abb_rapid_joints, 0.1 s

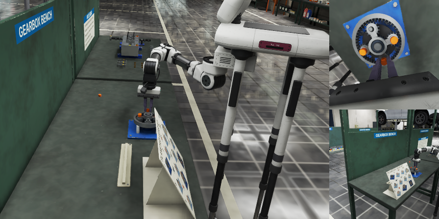R joints 33 100 -81 132 -77 90 -3, 530 197 102, 0 0 -100, 98 21 0, 16. Torso joints 633. Base. Camera 76 1652 786, 22 -89 -41, -96 -27 7
MoveAbsJ [33.0,99.5,-81.4,132.0,-77.4,89.9,-2.5], vmax, fine, tool0;
g_MoveTo 16.3;
Set_torso [633.3];
Set_base [0.0,0.0,0.0];

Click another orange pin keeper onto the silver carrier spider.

MoveAbsJ [32.9,98.9,-82.9,132.3,-78.8,89.2,-2.4], vmax, fine, tool0;
g_MoveTo 8.3;
